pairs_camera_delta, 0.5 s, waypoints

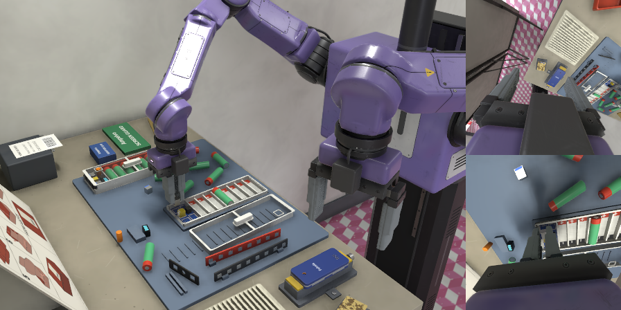R -131 90 1132, 0 86 50, 82 -29 50, 13. L 162 95 703, 0 86 51, -80 -31 52, 94. Base. Camera 1505, 0 -86 -51

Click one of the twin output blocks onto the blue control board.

R: position x=+0 y=+11 z=+5 grip=-13 | L: position x=+0 y=+0 z=+0 | base forward=+0 left=+0 turn_left=+0.0
